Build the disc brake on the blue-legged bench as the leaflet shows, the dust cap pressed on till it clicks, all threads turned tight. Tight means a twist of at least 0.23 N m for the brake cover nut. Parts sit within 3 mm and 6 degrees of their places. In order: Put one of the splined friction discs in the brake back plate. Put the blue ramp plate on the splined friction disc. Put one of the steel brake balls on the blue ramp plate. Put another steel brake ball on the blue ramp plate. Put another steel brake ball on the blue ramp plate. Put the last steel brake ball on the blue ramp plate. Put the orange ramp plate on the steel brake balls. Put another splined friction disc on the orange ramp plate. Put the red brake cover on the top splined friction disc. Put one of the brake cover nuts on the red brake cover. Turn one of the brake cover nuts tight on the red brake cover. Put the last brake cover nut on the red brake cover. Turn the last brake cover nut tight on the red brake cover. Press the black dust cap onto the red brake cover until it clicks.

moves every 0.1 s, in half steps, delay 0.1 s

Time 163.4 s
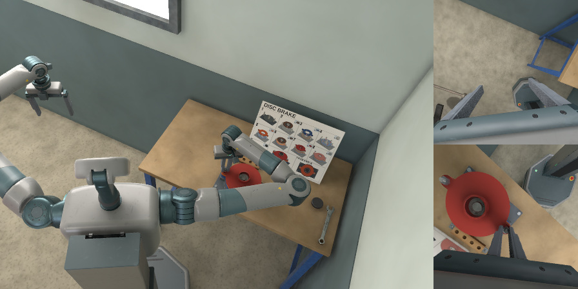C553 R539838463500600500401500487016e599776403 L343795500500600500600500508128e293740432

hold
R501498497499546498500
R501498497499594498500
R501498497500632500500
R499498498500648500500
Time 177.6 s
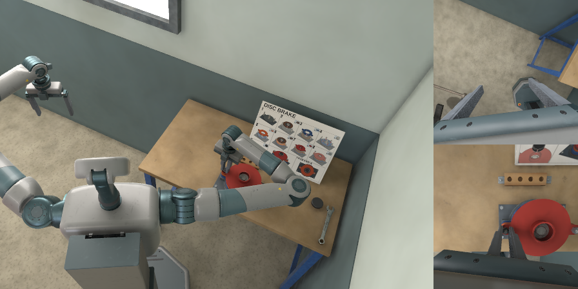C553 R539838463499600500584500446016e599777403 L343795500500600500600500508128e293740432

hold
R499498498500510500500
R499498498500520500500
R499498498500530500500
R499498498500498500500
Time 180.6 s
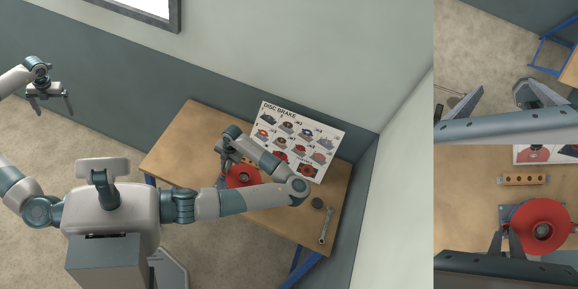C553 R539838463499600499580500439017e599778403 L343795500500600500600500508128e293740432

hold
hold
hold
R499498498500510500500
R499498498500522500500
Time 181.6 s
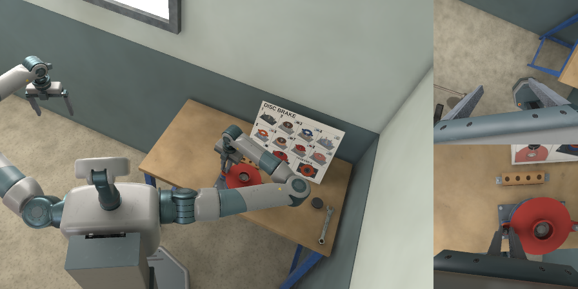C553 R539838463499600499582500443016e599778403 L343795500500600500600500508128e293740432

hold
R499498498500512500500
R499498498500524500500
R499498498500534500500
R499498498500500500500
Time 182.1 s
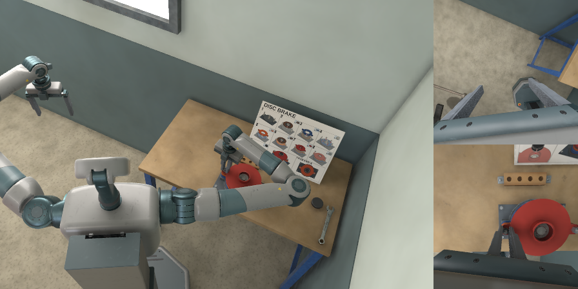C553 R539838463499600499581500441017e599778403 L343795500500600500600500508128e293740432

hold
hold
hold
hold
R499498498500510500500
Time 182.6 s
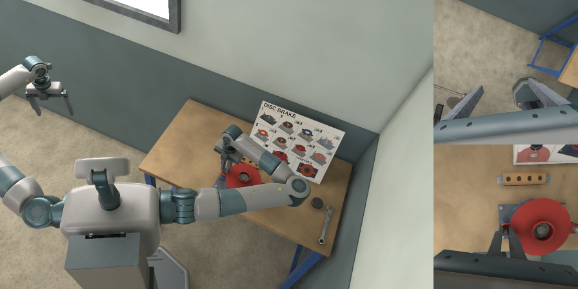C553 R539838463499600499582500443016e599778403 L343795500500600500600500508128e293740432

R499498498500522500500
R499498498500534500500
R499498498500538500500
R499498498500490500500
hold
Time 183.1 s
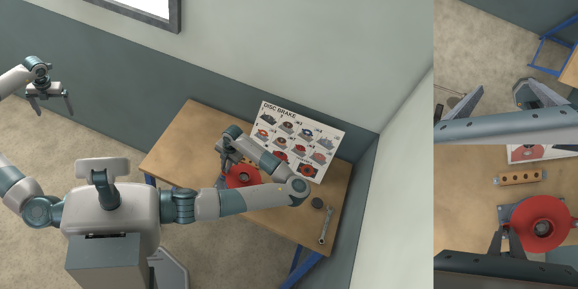C553 R539838463499600499574500433017e599778403 L343795500500600500600500508128e293740432

hold
hold
hold
R499498498500512500500
R499498498500524500500
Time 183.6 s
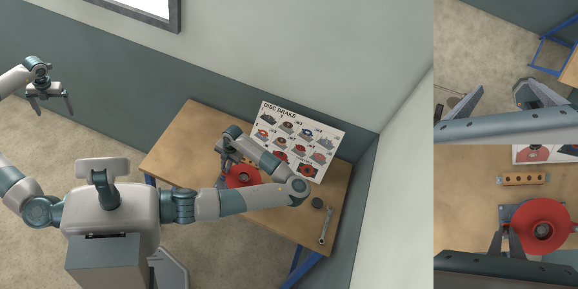C553 R539838463499600499581500442016e599778403 L343795500500600500600500508128e293740432

R499498498500534500500
R499498498500498500500
hold
hold
hold
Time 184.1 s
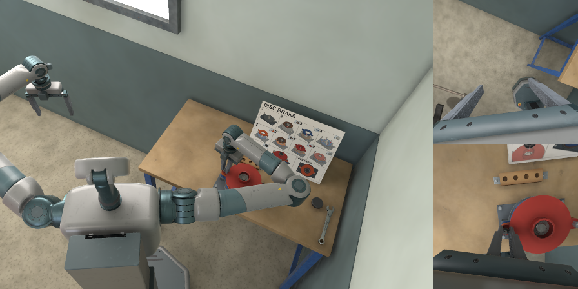C553 R539838463499600499579500438017e599778403 L343795500500600500600500508128e293740432

hold
R499498498500510500500
R499498498500522500500
R499498498500532500500
R499498498500500500500
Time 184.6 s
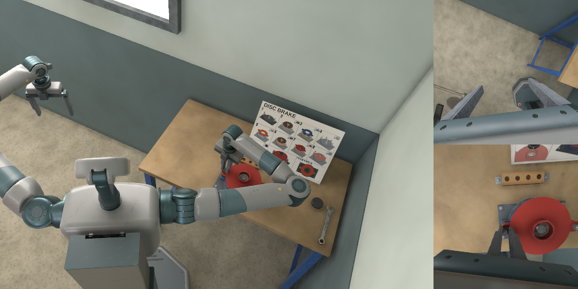C553 R539838463499600499578500437017e599778403 L343795500500600500600500508128e293740432

hold
hold
hold
hold
R499498498500480500500
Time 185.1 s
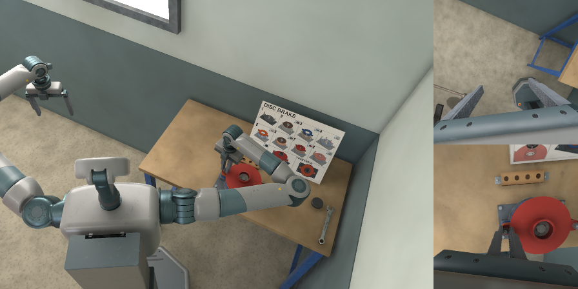C553 R539838463499600499579500439017e599778403 L343795500500600500600500508128e293740432

R499498498500464500500
R499498498500448500500
R499498498500444500500
R498498497500438500500
R500498496500436500500
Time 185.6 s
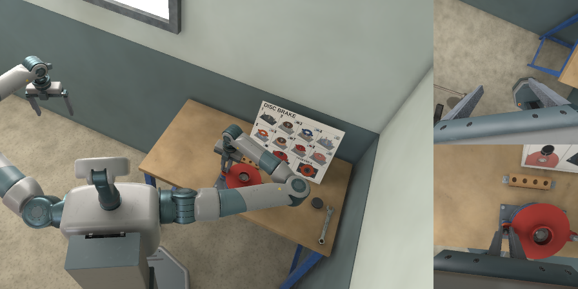C553 R539838463499600498590500457016e599778404 L343795500500600500600500508128e293740432

R500498496500440500500
R500498496500448500500
R500498496500454500500
R501498497500458500500
R501498497500458500500
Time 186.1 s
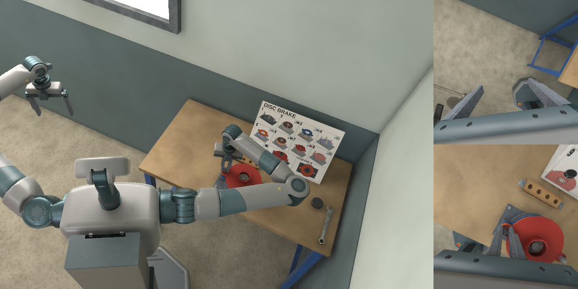C553 R539838463499600498600500493016e599779404 L343795500500600500600500508128e293740432

R501498497500456500500
R503498496500436500500
R503498496500414500500
R503498496500396500500
R503498496500388500500
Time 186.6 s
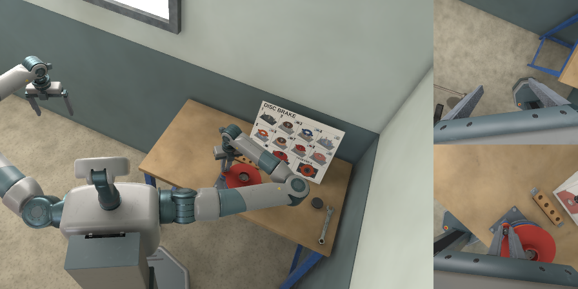C553 R539838463500600499595501531016e599779404 L343795500500600500600500508128e293740432

R503498498500384500500
R503498498500388500500
R505498497499418498500
R505498497499454498530
hold
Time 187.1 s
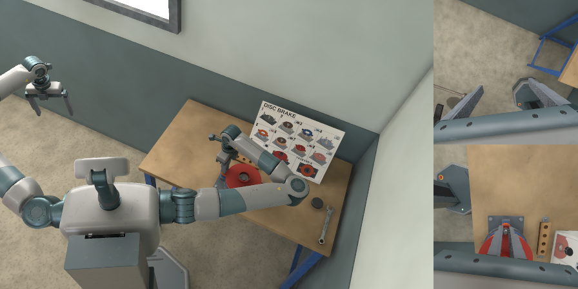C553 R538838463501600499546501589017e599779404 L343795500500600500600500508128e293740432

R503498498500494500500
hold
hold
hold
R499498498
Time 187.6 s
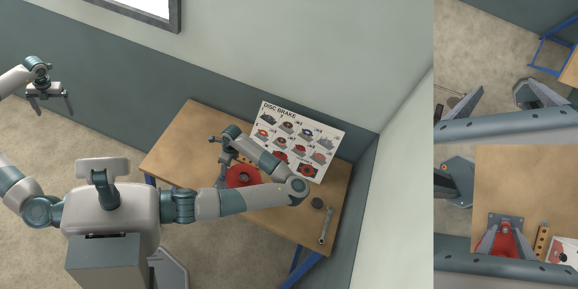C553 R539838463501600499542501591046e599779404 L343795500500600500600500508128e293740432

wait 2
R499500498502500499497
R496502497
R494506497503500501497
R494506497
R494506497502500503500
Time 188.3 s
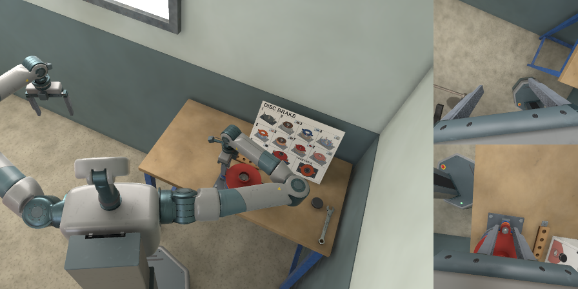C553 R539838463501600499542500591040e599779404 L343795500500600500600500508128e293740432

hold
hold
hold
R499498498500500500486
hold
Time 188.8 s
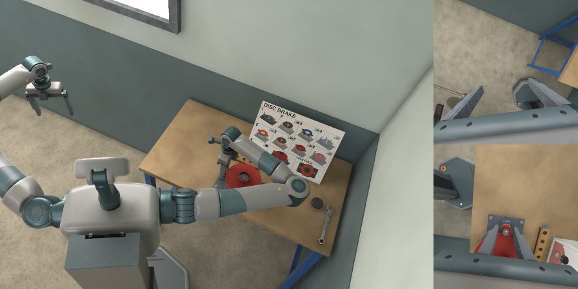C553 R538839463500600500542500591040e599779403 L343795500500600500600500508128e293740432

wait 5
R499500498
hold
hold
R499500498500500500510
hold
hold
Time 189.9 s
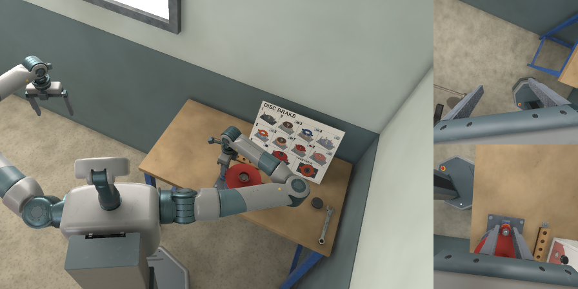C553 R538840463500600500542500591040e599779404 L343795500500600500600500508128e293740432

hold
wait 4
R503490496500500500497
R504484495500492500500
R503484496500454500489
R501490497500412500500
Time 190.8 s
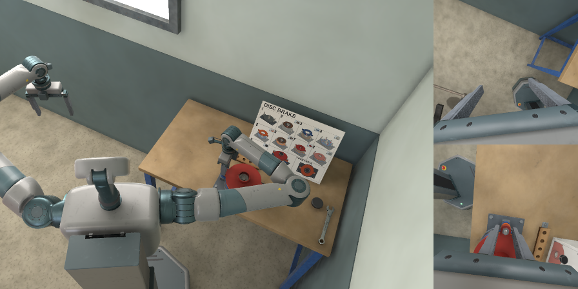C553 R538838463500600500540500592029e599778403 L343795500500600500600500508128e293740432

R501496497500378500500
R499498498500362500500
R499498498500354500500
R499498498500352500500
R499498498500352500500
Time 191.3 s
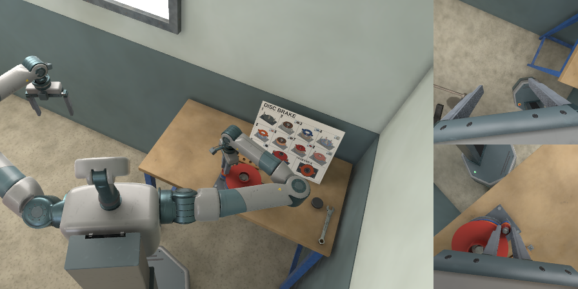C553 R539838463500600500458500591027e599778403 L343795500500600500600500508128e293740432

R501498497500352500500
R501498497500352500500
R501498497500360500500
R499498498500398500500
R499498498500442500481
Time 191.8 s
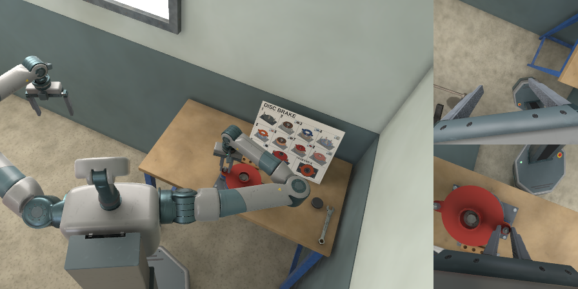C553 R539838463500600500401500515027e599779403 L343795500500600500600500508128e293740432

hold
hold
hold
hold
hold
R499498498500508500500
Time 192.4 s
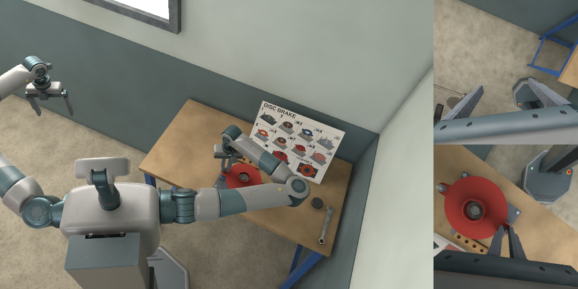C553 R539838463500600500400500498016e599779403 L343795500500600500600500508128e293740432

R499498498500546500500
R499498498500590500500
R499498498500626500500
R499498498500642500500
R499498498500650500500
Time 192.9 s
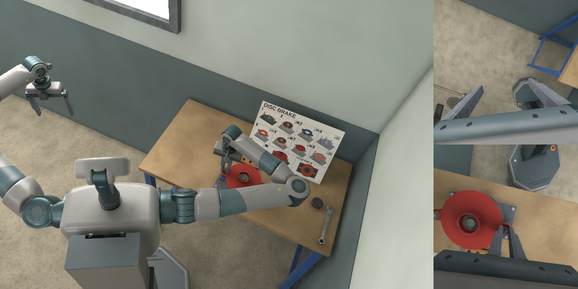C553 R539838463500600500415500553016e599779403 L343795500500600500600500508128e293740432

R499498498500652500500
R499498498500652500500e501498502
R499498498500652500500
R499498498499652498500
R499498498499652498500
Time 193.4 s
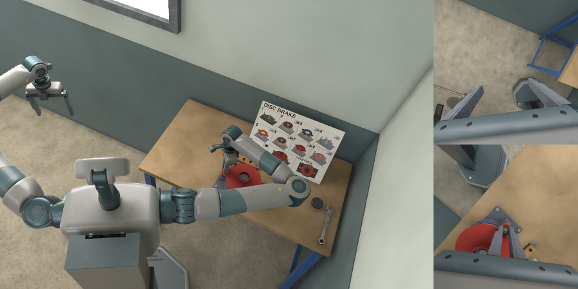C553 R539838463499600500492500600016e599778403 L343795500500600500600500508128e293740432

R499498498501640497500
R499498498502616499500
R499498498502594499500
R499498498502580499500
R499498498502574499500
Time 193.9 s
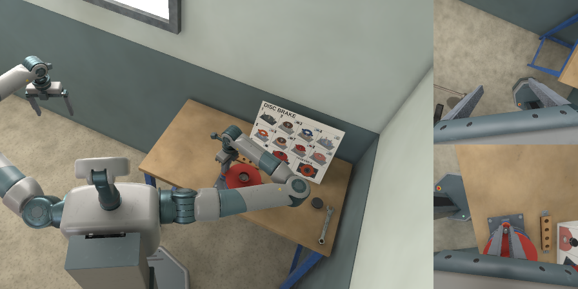C553 R539838463500600500573501568016e599778403 L343795500500600500600500508128e293740432

R499498498502570499500
R499498498502570499500
R499498498500570500500
R499498498500570500500
R499498498500570500500
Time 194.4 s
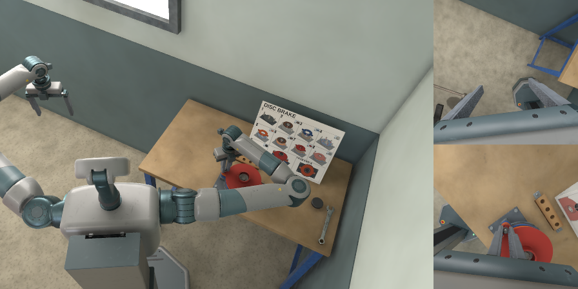C553 R539838463499600500595500530016e599778403 L343795500500600500600500508128e293740432

R499498498499570498500
R499498498499570498500
R499498498499570498500
R499498498501572497500
R499498498501572497500
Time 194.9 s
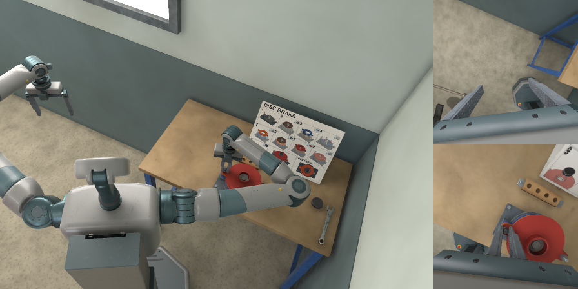C553 R539838463500600500598500478016e599778403 L343795500500600500600500508128e293740432

R499498498502572499500
R499498498500574500500
R499498498500574500500
R499498498500576500500
R499498498500576500500
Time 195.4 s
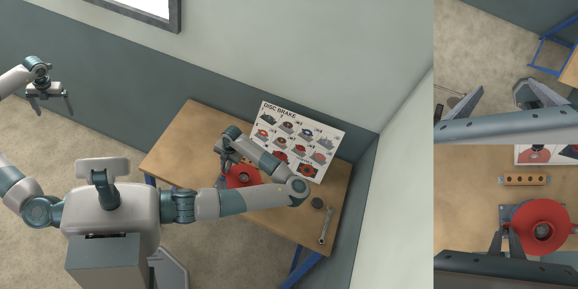C553 R539838463500600500577500437017e599779403 L343795500500600500600500508128e293740432

R499498498500576500500
R499498498500576500500
R499498498500576500500
R499498498500576500500
R499498498500574500500
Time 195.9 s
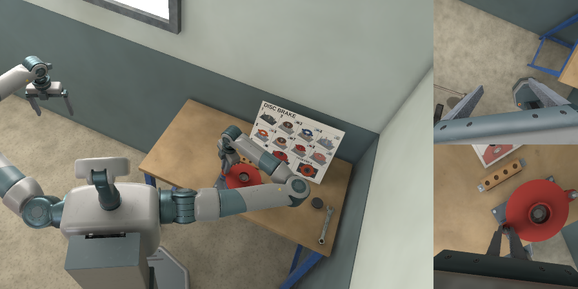C553 R539838463500600500542500409018e599779403 L343795500500600500600500508128e293740432

R499498498500572500500
R499498498500572500500e500498504
R499498498499570498500
R499498498499570498500
R499498498500570500500
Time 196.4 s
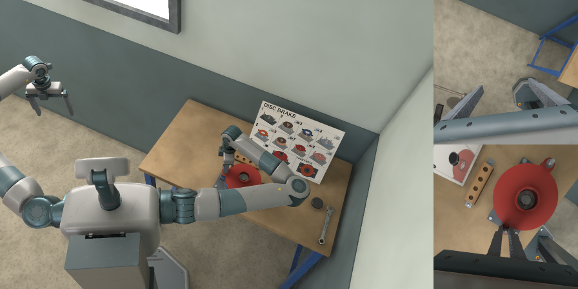C553 R539838463500600500490500401016e599778404 L343795500500600500600500508128e293740432

R501498497502562499500
R501498497502544499500
hold
hold
hold
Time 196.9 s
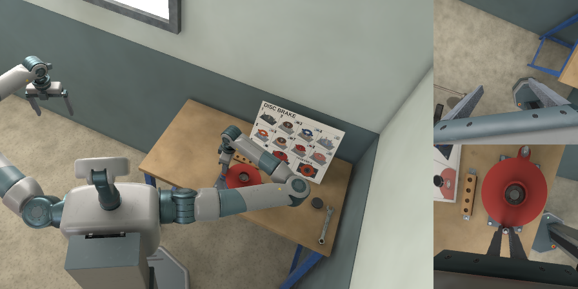C553 R539838463500600500465500406018e599778403 L343795500500600500600500508128e293740432

hold
hold
R499498498500504500510
hold
hold
hold
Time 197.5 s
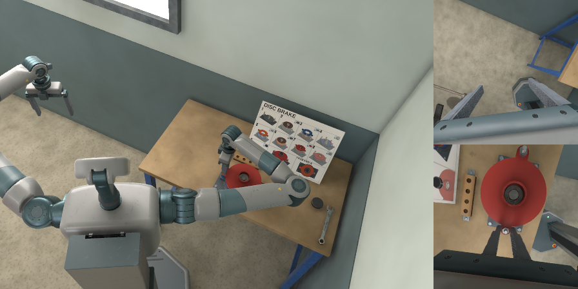C553 R539838463500600500463500407028e599778403 L343795500500600500600500508128e293740432

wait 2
R499476498
R505454497500500500504
R537444489500496500500
R574448477500490500505
R608462468500486500500
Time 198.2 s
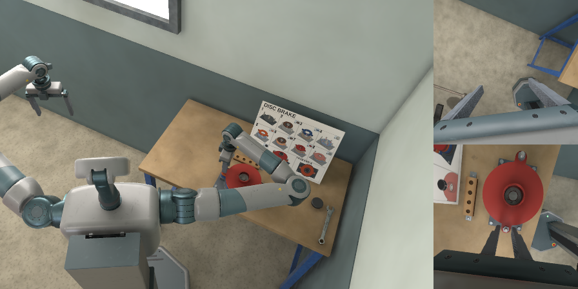C553 R541832462500600500464500407037e600773399 L343795501500600500600500508128e293740432

R628474463500484500505e507392373
R639486462500484500500
R643490462500484500505
R645494461500482500500
R645496461502482499505
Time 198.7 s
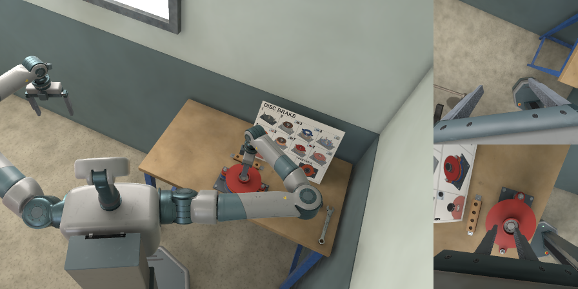C553 R564828456500600499473499404047e600756379 L343795500500600500600500508128e293740432

R645496461502482499500
R645498461501482497505
R642498460501482497500e489482456
R642498460501482497505e492492465
R642498460501482497500e495500475
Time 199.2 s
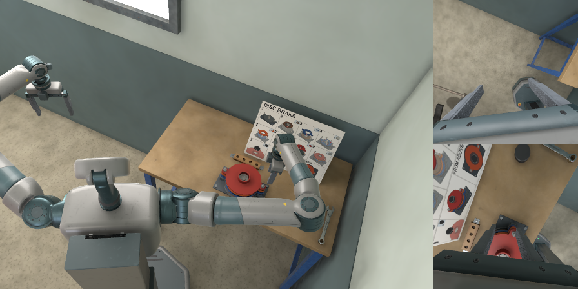C553 R596828448500600500486500401062e596746363 L343795500500600500600500508128e293740432

R644496459501482497505
R644498459499482498500
R642498460499482498505
R643500462499482498500
R642502463501482497506e511526519
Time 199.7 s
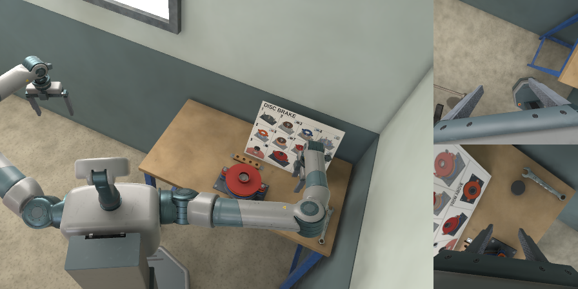C553 R622828441499600500497500400072e596746361 L343795500500600500600500508128e293740432

R642506463501482497500e514534529
R634512462501482497500
R603534471499486498500
R567556481
R532566491
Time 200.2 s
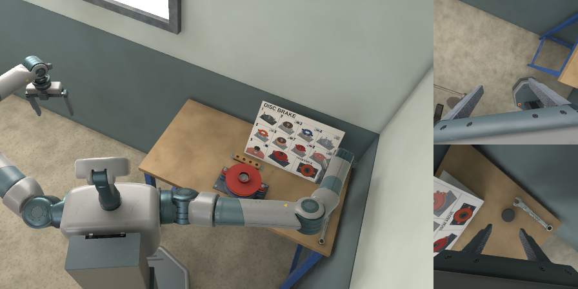C553 R651832433499600500510500400078e599753368 L343795500500600500600500508128e293740432

R513562495
R503542498
hold
hold
hold
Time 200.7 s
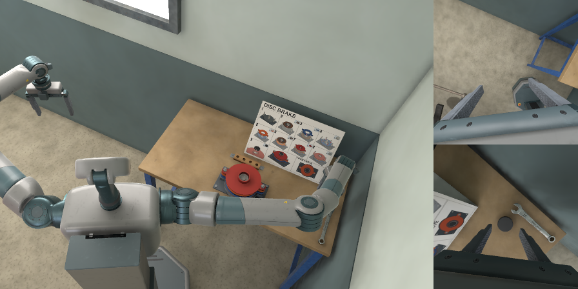C553 R654841433500600500511500401078e599756370 L343795500500600500600500508128e293740432

hold
hold
hold
R497516499
R497536499
R497556499
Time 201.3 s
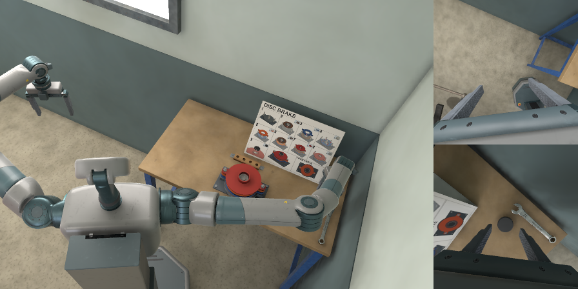C553 R654843433500600500511500401078e599756370 L343795500500600500600500508128e293740432

R498568501
R498564501
R499554498
R499536498
R498520497
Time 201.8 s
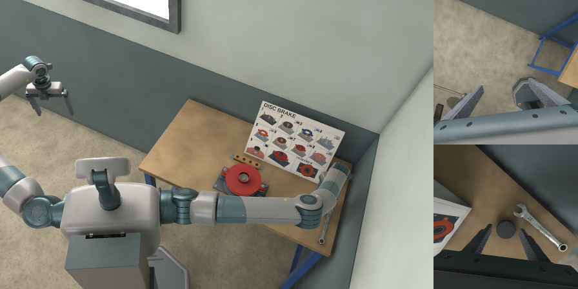C553 R654856433500600500511500401078e600759373 L343795500500600500600500508128e293740432

hold
hold
R499498498
R499498498500500500462
hold
